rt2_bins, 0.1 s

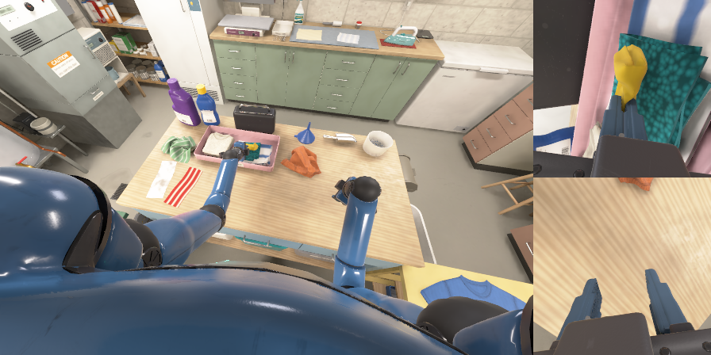R 487 -209 201, 43 0 -90, 80 -46 38, 51. L 736 277 80, 81 -1 -59, -59 -8 -80, 4. Base. Camera 98 15 850, 52 11 -85, 21 -98 0

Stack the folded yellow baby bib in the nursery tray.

0 128 128 128 128 128 128 117 126 128 126 128 131 127 239 128 128 128
